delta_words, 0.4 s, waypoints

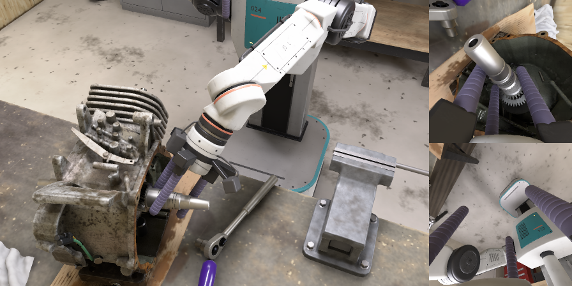R 11 477 939, 0 100 0, -92 0 39, 116. L -102 631 454, -55 73 -41, -30 -63 -72, 59. Camera 754, -1 72 70, 100 1 0

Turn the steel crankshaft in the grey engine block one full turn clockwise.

R right 0 L right 0 tipaway 0 close 15
